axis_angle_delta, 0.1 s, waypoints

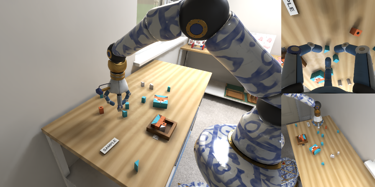R 591 44 77, 1 0 -100, 70 -71 1, 35, tips 0 -25 133, 22 13 133, -22 13 133. Base. Camera 247 479 489, 40 -75 -52, -87 -50 5

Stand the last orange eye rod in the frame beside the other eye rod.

position: 4.0 0.5 -0.9; rotation: 0.11 -0.99 0.11 3.8; thumb: 0.0 0.0 0.0; index: 0.0 0.0 0.0; middle: 0.0 0.0 0.0
base: 0.0 0.0 0.0
